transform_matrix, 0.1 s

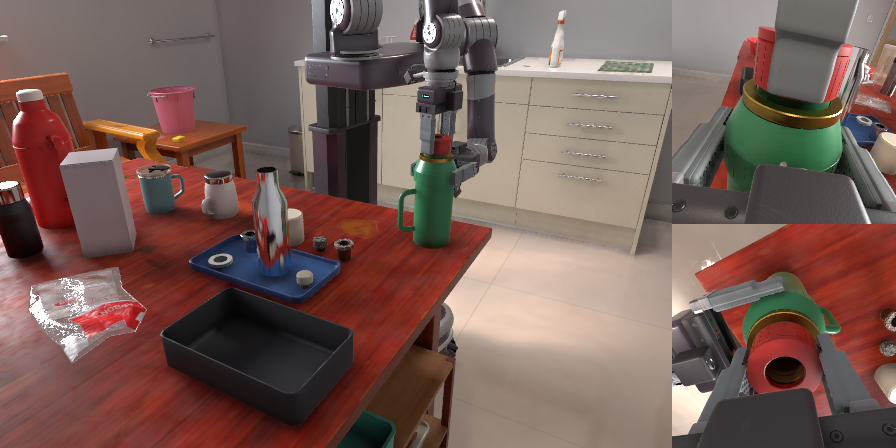R 359 -281 970, 0 0 -100, -6 -100 0, 58. L 359 -282 906, 3 -100 0, -100 -3 0, 90. Base. Camera 894 -1172 1252, -62 66 -41, 74 67 -3
right matrix: 0.998 -0.058 0.000 0.359 -0.058 -0.998 0.002 -0.281 0.000 -0.002 -1.000 0.970; gripper: 0.058
left matrix: 0.002 -1.000 0.029 0.359 0.002 -0.029 -1.000 -0.282 1.000 0.002 0.002 0.906; gripper: 0.090
base: 0.000 0.000 0.000

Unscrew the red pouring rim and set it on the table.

right matrix: 0.890 0.456 -0.010 0.359 0.456 -0.890 0.003 -0.280 -0.008 -0.008 -1.000 0.970; gripper: 0.049
left matrix: 0.004 -1.000 0.027 0.359 0.001 -0.027 -1.000 -0.282 1.000 0.004 0.000 0.906; gripper: 0.079
